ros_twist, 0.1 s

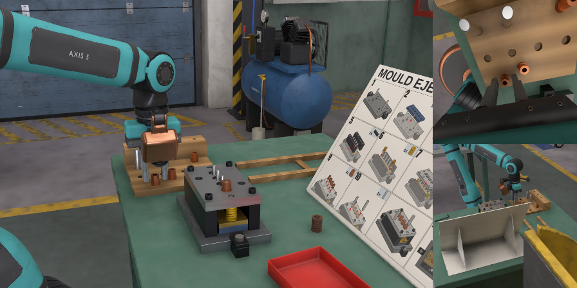R 291 171 37, 0 0 -100, 100 2 0, 29. Camera 171 -744 431, 26 91 -34, 96 -27 -1

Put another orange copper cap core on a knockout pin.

twist: {linear: {x: -0.004, y: -0.002, z: 0.001}, angular: {x: 0.00, y: 0.02, z: -0.08}}
gripper: {position: 0.000}
